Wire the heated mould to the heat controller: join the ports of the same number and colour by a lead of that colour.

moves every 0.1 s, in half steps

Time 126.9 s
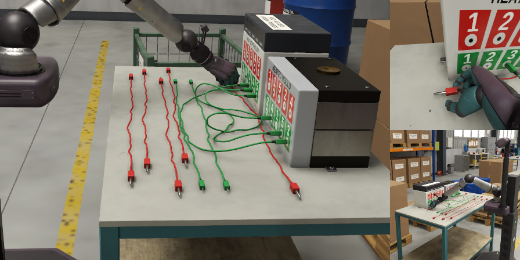C521 R532644746519582554595500468020t517524624i516573626m507544574r490540566l479539559e428549706

R478504492500454503500t497498500
R478502492500454503500t497500500
R481502495500456503500t498505499i499492498m500500499r500500499
R490502497502466501500t500511498i501487497m500500497r500500497l500500497
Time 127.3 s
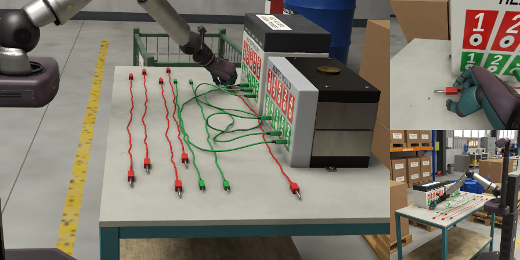C521 R529644745505582556600500492016t516526624i515571625m507544574r490540566l479539559e446542679

R503500500502478501500t500513497i501485497
R512500502t499508498i501491498m500500497r500500497
R510498501t498489502i499508502m499500502r500500502l500500502
Rt498486502i499511502r500500502l500500502
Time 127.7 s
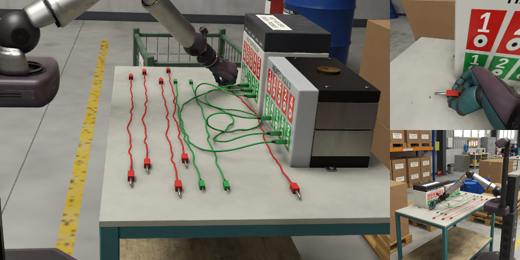C521 R530644745500582557600500499010t516530623i516565624m506544572r490540564l479539558e450544672

Rt498485502i499511502
Rt498489501i499504501m500500501r500500501l500500501
hold
Rt499504501i500496500
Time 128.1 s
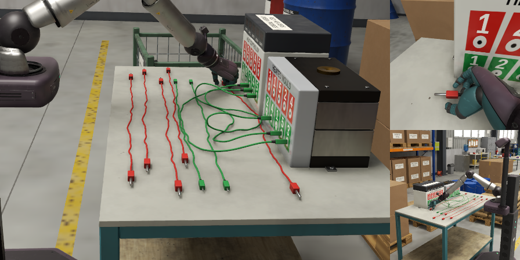C521 R531644745500582557600500499025t515518625i515572626m506544574r490540566l479539559e451544672

Rt500507500i500494500
hold
Rt499508499i500494500
Rt499506500i500494500
